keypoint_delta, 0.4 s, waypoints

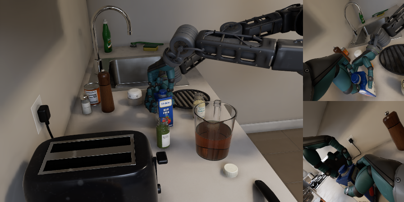R 19 440 831, 25 28 -93, -96 -3 -27, 47, tips 19 12 124, 22 74 126, 4 74 126, -13 74 122. L 20 386 833, 0 100 2, 72 2 -70, 24, tips 15 -20 124, 15 -74 125, 6 -43 74, -10 -40 66. Camera 525, -2 45 89, 100 5 0

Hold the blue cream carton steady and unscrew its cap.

R502505500485501497514503505t498538490i498478494m500490497r500494499 L501500501493500505507500491t500493500i499507500m500500500r500500500
